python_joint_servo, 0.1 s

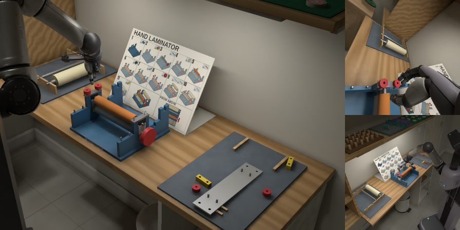R joints 148 -5 -55 126 -86 45 72, 382 -385 1053, -1 0 -100, 98 -20 0, 32, tips 12 16 104, 20 62 105, 5 61 105, -8 33 56. Torso joints 816. Base. Camera -1004 -232 1779, 80 -27 -54, -30 -95 2
arm.servo_j([2.585, -0.084, -0.960, 2.203, -1.499, 0.780, 1.253])
arm.gripper.move(0.032)
arm.move_thumb(0.012, 0.016, 0.104)
arm.move_index(0.020, 0.062, 0.105)
arm.move_middle(0.005, 0.061, 0.105)
arm.move_ring(-0.008, 0.033, 0.056)
torso.move(0.816)
base.move(0.000, 0.000, 0.000)

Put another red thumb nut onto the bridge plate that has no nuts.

arm.servo_j([2.583, 0.044, -1.105, 2.144, -1.557, 0.797, 1.261])
arm.move_middle(0.005, 0.062, 0.105)
